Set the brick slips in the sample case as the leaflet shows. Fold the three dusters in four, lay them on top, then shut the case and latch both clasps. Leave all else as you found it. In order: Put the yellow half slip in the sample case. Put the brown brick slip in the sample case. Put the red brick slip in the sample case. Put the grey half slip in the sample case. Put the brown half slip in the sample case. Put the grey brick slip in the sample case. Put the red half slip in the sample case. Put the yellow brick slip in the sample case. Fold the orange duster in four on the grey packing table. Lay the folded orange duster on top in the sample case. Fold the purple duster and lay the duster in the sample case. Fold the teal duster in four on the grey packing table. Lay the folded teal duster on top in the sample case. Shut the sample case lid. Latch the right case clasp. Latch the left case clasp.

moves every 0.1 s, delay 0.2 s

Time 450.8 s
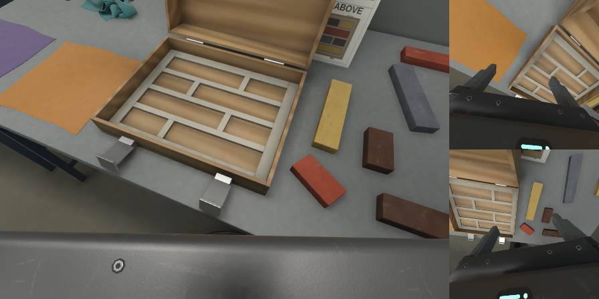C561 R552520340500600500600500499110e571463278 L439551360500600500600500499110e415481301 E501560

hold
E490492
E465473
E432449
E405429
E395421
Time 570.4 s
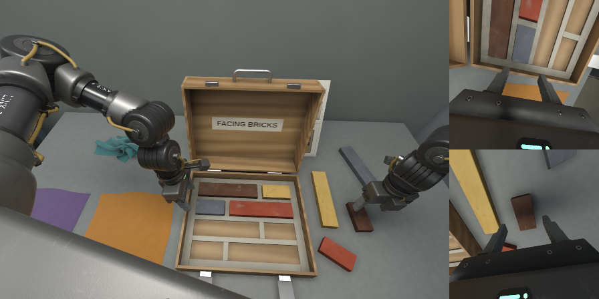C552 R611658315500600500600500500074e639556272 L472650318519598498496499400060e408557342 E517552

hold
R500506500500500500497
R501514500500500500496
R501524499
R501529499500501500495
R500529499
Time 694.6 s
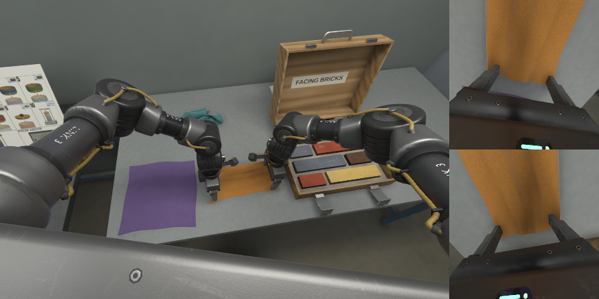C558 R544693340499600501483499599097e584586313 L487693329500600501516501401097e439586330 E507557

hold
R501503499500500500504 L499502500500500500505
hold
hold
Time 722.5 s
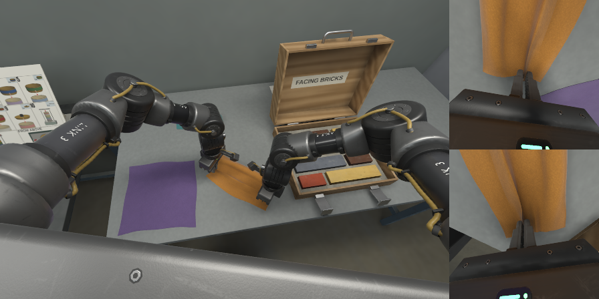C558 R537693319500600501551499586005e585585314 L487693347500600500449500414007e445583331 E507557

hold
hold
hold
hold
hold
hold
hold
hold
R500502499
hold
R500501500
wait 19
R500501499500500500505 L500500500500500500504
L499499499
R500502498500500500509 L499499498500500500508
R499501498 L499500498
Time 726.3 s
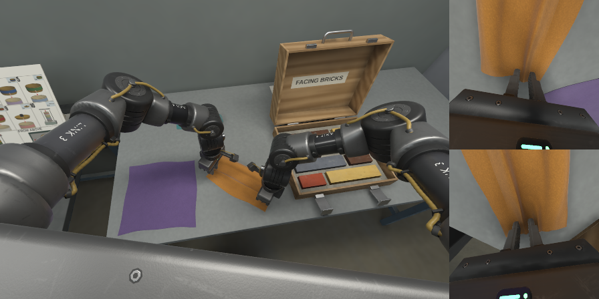C558 R537693318500600501551499586018e585585314 L487693346500600500449500414019e444583331 E507557

R498501497499500500504 L499502498500500500504
R498501497 L499502497
R499501498500500500504 L499501497500500500504
R499501498 L499501497
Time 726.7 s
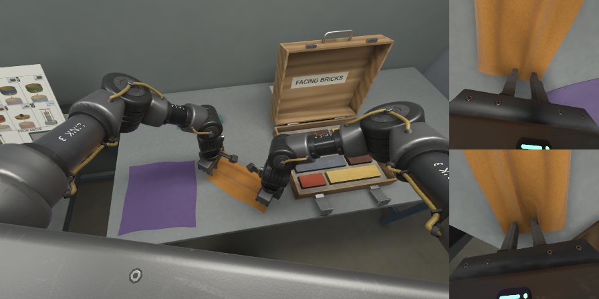C558 R536693317500600500551499586025e584585314 L486693346500600500449500414027e443583331 E507557

R499502498500501500505 L499502498500500500504
R499501497 L498501498
R498501497500500501504 L498501498499500500505
L498502498
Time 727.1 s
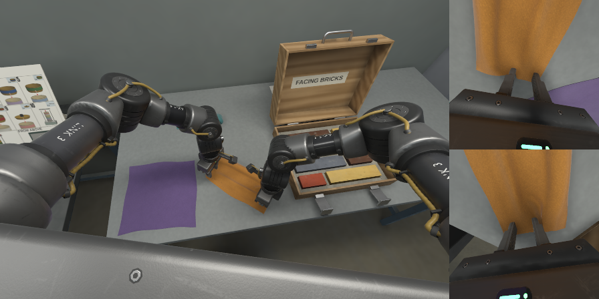C558 R536693316500600501551499586033e584586314 L486693345500600501449500414035e442583331 E507557

R499501498500500500505 L499502498500500500504
R499501498 L498501497
R499501498 L498501497
R498501498
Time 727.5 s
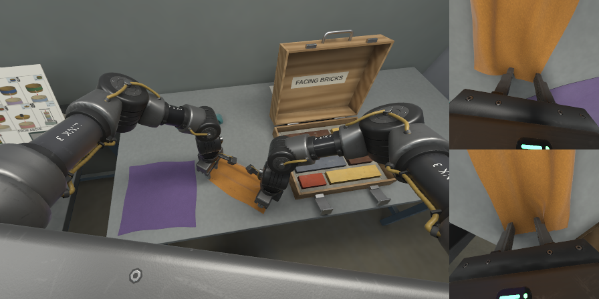C558 R535693315500600501551499586041e584586313 L485693344500600500449500414043e441583331 E507557

R498501498 L499502498
hold
hold
hold
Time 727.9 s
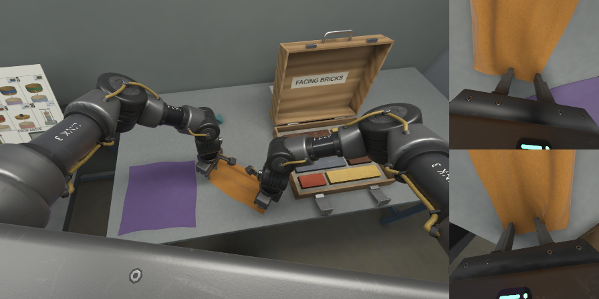C558 R535693315500600501551499586041e584586313 L485693343500600500449500414043e440583331 E507557

R500496499 L500496499
R500490499499500500503 L500490500
R500482500499499501500 L500482500499499500500
R500476502499498501504 L500477498499497500503
R501475509500492502500 L501475494499492499500
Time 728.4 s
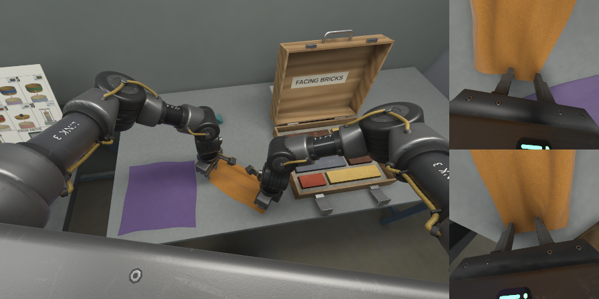C558 R535692314500600500551500586044e584585313 L485692343500600500449500414043e440582331 E507557

R503477517501486503503 L502477490499486498507
R504482521501483503500 L502482486499483497500
R504486521501483503500e506481504 L502486486499482497503
R502490521501483503500e503483504 L502490486499483497500
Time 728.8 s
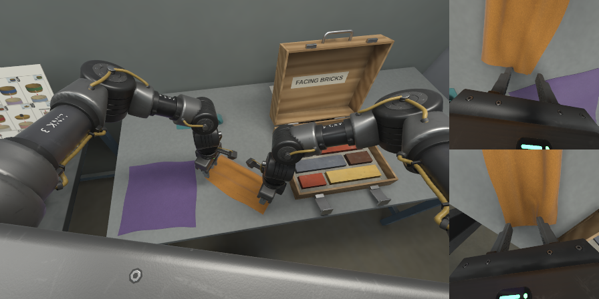C558 R535682318497600500541501591051e588578316 L485682341502600499459500409050e435577333 E507557

R502492521501483503505 L502492487499483497503
R500494519501482503500 L503494487499483497500
R498494518501482503504 L504495488499482497504e493502499
R495496516501483503500 L505496488499482498500
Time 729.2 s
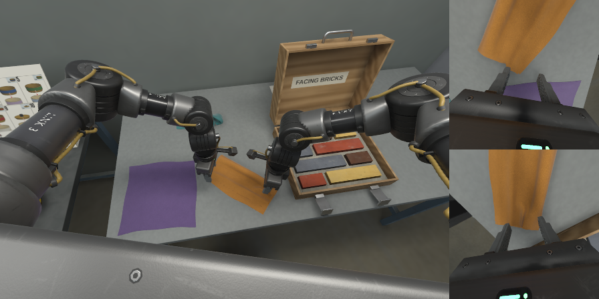C558 R537677326493600500518501598056e589571317 L486677335506600499483500402056e429577333 E507557

R494496517501483503503 L507496489499483498503
R493497516500483503500 L509497489500483497500
R492497515499483503503 L511497489501483497503
R491497514499483503500 L512498490501483497500
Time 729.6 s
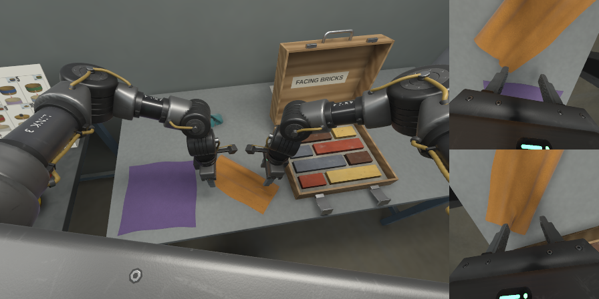C558 R535675333489599499493500600063e588568318 L488675330510600500508499400063e427578332 E507557

R491497514500482503500 L513498491501483497500
R492498513500483502500 L513498493501483497500
R491499511499483502504 L514498494501483498504
R491499509499483502500 L513500495501482498500
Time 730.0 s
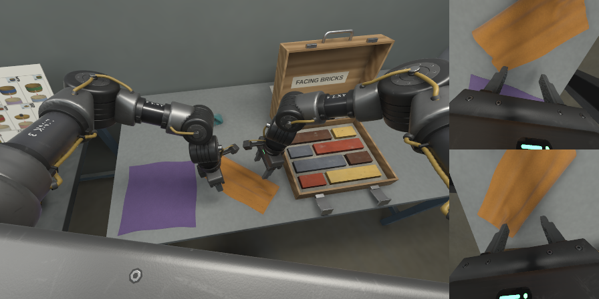C558 R532674339486599495468500595066e583566319 L493674327513599504532500405066e428582331 E507557

R491499508500483502500 L512500497501482498500
R492501507500483502500e484503502 L512501498501483499500
R491502506500482501503e484507500 L512502498500483499503
R490504504499483501500 L512503499501483499500
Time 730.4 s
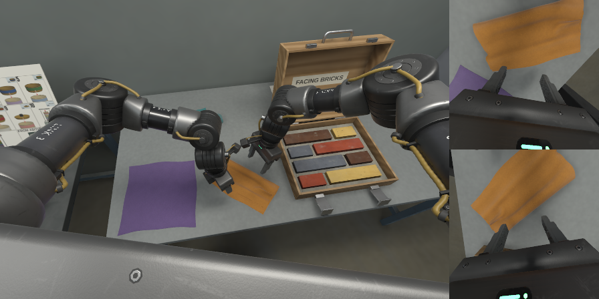C558 R528674343485598490446500584070e576565321 L498674325515598509555500416070e432585330 E507557

R490504503499483501500 L512504500501483499500
R491505503499485501500 L511505500501485499500e515505497
R491505502499487501500e482508498 L509505500501487499500
R493504501500489500500e486511498 L508504501501489500500
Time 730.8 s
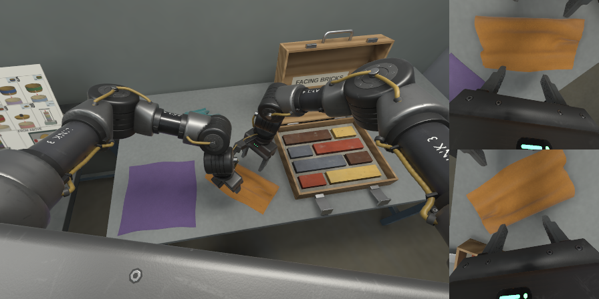C558 R524675345486598486429500570073e568568321 L503675324513598513571500430073e438588329 E507557

R494503500500490500503 L507504501501490500503
R496503500500493500500 L505503501501493500500
R497503499499495500500 L503502500501495500500
hold
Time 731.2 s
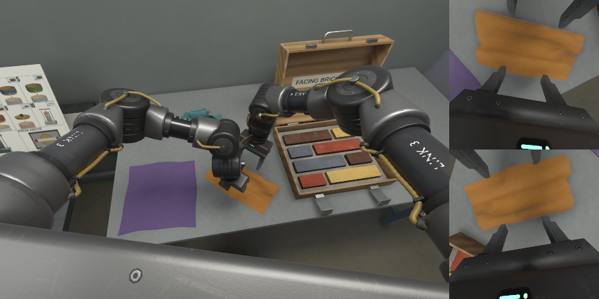C558 R521677346488598482416500555074e562571320 L507677325511598517584500446073e443590328 E507557

hold
L500500500
hold
hold
